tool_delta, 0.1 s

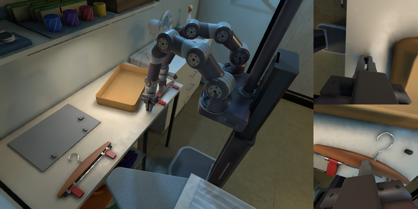R 96 832 1068, -1 100 0, -8 0 100, 0. L 19 840 875, -1 100 -2, -86 1 51, 12. Base. Camera 1678, 5 67 74, 100 -8 0

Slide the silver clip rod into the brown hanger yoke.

R500500505500500500500 L495501500500499500488 B500500500
